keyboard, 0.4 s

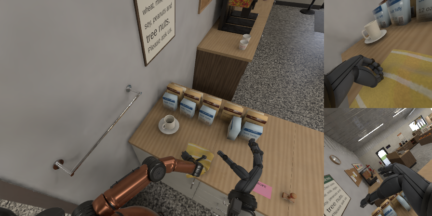R 187 447 198, -29 -5 96, 95 -10 28, 81, tips 13 -10 103, 18 89 104, 3 90 105, -11 90 102. L 120 1137 452, 24 92 30, 69 6 -72, 1, tips 15 -39 98, 19 -53 103, 5 -53 101, -8 -34 53. Camera 1147, -5 78 62, 100 6 0

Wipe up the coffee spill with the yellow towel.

L> w1 i1 z23 thumb -4 29 13 index 1 -11 5 middle 1 -11 7 ring 0 0 4
